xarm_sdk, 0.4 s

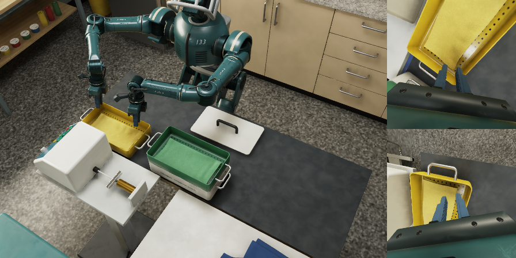R 515 -287 103, 21 -3 -98, -91 -38 -18, 21. L 517 -60 99, 22 -3 -98, -91 -37 -19, 21. Base. Camera 1308 813 1420, -52 -36 -77, -52 85 -6
right.set_servo_cartesian([515.0, -286.6, 102.5, -169.5, -6.2, -68.6])
right.set_gripper_position(164)
left.set_servo_cartesian([516.6, -59.8, 98.9, -168.9, -6.1, -68.8])
left.set_gripper_position(163)
base.move(0.0, 0.0, 0.0)

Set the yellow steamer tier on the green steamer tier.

right.set_servo_cartesian([524.7, -306.5, 99.0, -170.4, -10.9, -51.6])
left.set_servo_cartesian([527.4, -47.1, 97.3, -169.8, -10.9, -51.8])
base.move(0.0, -0.1, 0.0)
